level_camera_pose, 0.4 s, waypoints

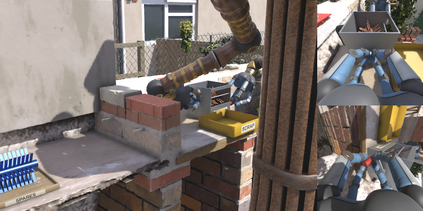R 383 427 1700, -55 64 -54, -82 -55 18, 24, tips 0 -24 179, 21 0 178, 0 20 178, -22 0 179. L 174 394 1573, 66 35 66, 68 -66 -33, 12, tips 0 15 179, 14 0 180, 1 -16 177, -9 0 178. Base. Camera 488, 0 25 97, 100 1 0
R596607675445564446418445518024t500500500i500500500m500500500r500500500 L543599643566535566568434467012t500500500i500500500m500500500r500500500 B500500500

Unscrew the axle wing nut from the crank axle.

R583615688446565446418446518010t500503498i497501498m500496499r503500498 L543599643567535566568434467009t500498499i495501497m500501500r504500498
